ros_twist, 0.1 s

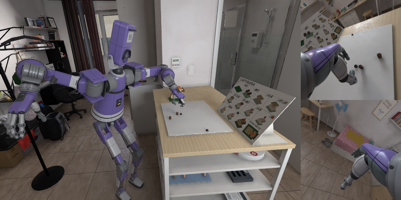R 209 -572 266, 0 -1 -100, 54 -84 1, 96, tips 15 -12 123, 21 106 124, 4 106 125, -13 107 122. L 429 246 72, -1 1 -100, -99 17 1, 25, tips 16 -19 106, 16 -75 108, 6 -44 74, -10 -40 66. Base. Camera 894 -683 553, -57 73 -38, 80 60 -6

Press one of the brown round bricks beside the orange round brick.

right_twist: {linear: {x: 0.000, y: 0.000, z: 0.000}, angular: {x: 0.00, y: 0.00, z: 0.00}}
right_gripper: {position: 0.096}
right_thumb: {thumb_x: 0.000, thumb_y: 0.000, thumb_z: 0.000}
right_index: {index_x: 0.000, index_y: 0.000, index_z: 0.000}
right_middle: {middle_x: 0.000, middle_y: 0.000, middle_z: 0.000}
right_ring: {ring_x: 0.000, ring_y: 0.000, ring_z: 0.000}
left_twist: {linear: {x: 0.006, y: -0.043, z: -0.068}, angular: {x: 0.01, y: 0.01, z: -0.10}}
left_gripper: {position: 0.024}
left_thumb: {thumb_x: 0.000, thumb_y: 0.000, thumb_z: 0.000}
left_index: {index_x: 0.000, index_y: 0.000, index_z: 0.000}
left_middle: {middle_x: 0.000, middle_y: 0.000, middle_z: 0.000}
left_ring: {ring_x: 0.000, ring_y: 0.000, ring_z: 0.000}
cmd_vel: {linear: {x: 0.000, y: 0.000}, angular: {z: 0.00}}
